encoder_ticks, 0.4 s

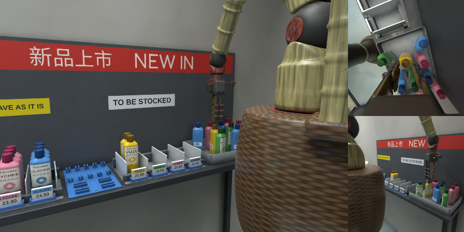R joints 40 21 37 88 0 35 -90, 463 -364 182, 0 1 -100, 76 -65 -1, 38. Torso joints 416. Base. Camera -35 662 368, 58 -80 -16, -81 -59 0
2504,2284,2463,3046,2050,2448,1027,38,416,0,0,2048

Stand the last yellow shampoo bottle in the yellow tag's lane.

2503,2287,2466,3044,2044,2442,1032,38,417,0,0,2048
